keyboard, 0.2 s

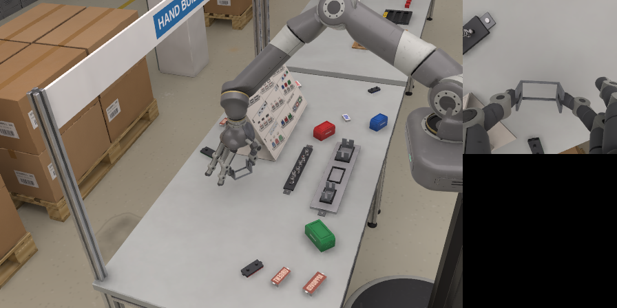R -47 1075 1348, 0 100 1, -86 0 -51, 65, tips 0 -46 176, 30 95 176, 0 42 178, -30 108 170. Base. Camera 2028, -4 60 80, 100 7 0

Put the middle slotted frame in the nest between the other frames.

> d59 w2 q6 x15
